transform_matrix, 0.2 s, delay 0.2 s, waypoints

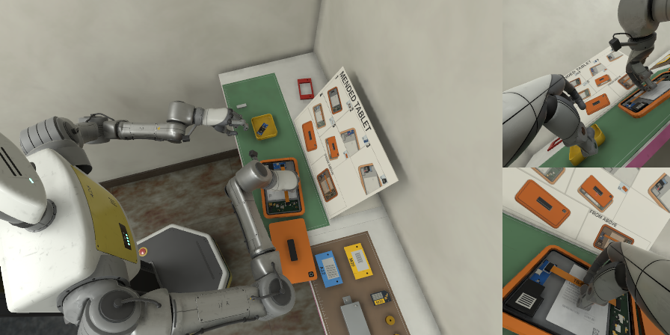R 624 -27 10, 5 11 -99, 91 -41 0, 0, tips 18 41 122, 19 61 122, 7 48 70, -11 45 62. L 573 205 87, 56 -37 -74, -63 40 -67, 23, tips 15 -24 122, 17 -78 124, 7 -47 80, -11 -43 71. Base. Camera 373 -367 1075, 15 39 -91, 88 -47 -6
right matrix: 0.408 0.912 0.054 0.624 0.905 -0.411 0.112 -0.027 0.125 0.003 -0.992 0.010; gripper: 0.000; thumb: 0.018 0.041 0.122; index: 0.019 0.061 0.122; middle: 0.007 0.048 0.070; ring: -0.011 0.045 0.062
left matrix: -0.545 -0.626 0.558 0.573 -0.838 0.402 -0.368 0.205 0.006 -0.668 -0.744 0.087; gripper: 0.023; thumb: 0.015 -0.024 0.122; index: 0.017 -0.078 0.124; middle: 0.007 -0.047 0.080; ring: -0.011 -0.043 0.071
base: 0.000 0.000 0.000

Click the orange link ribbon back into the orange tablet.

right matrix: 0.408 0.912 0.050 0.623 0.905 -0.411 0.112 -0.028 0.122 0.000 -0.992 0.002; thumb: 0.018 0.045 0.121; index: 0.019 0.058 0.122; ring: -0.011 0.045 0.063
left matrix: -0.547 -0.632 0.549 0.574 -0.837 0.405 -0.367 0.205 0.010 -0.660 -0.751 0.086; gripper: 0.022; thumb: 0.016 -0.023 0.122
